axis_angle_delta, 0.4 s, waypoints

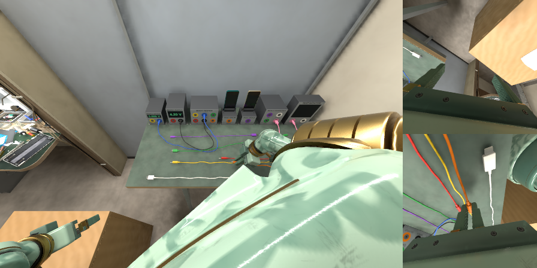R 220 -381 60, 29 29 -91, -72 69 0, 10. L 373 239 144, 40 -9 -91, 19 98 -1, 110. Base. Head -40 51. Camera 96 -48 661, 48 -40 -78, -64 -77 0

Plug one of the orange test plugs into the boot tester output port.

right position: 3.3 -0.8 5.9; rotation: 0.00 0.02 -1.00 15.1; gripper: 0.0
left position: 0.0 0.0 0.0
base: 0.0 0.0 0.0
